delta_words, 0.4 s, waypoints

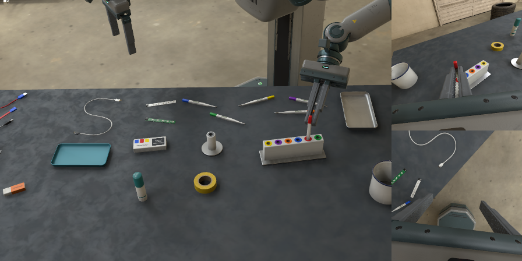R -319 883 1402, 0 100 0, -50 0 87, 128. L 239 926 999, -37 49 -79, -91 0 42, 8. Camera 1046, -6 68 73, 100 9 0

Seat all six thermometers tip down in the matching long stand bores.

R right 0 tipaway 0 L down 13 tipaway 0 close 7
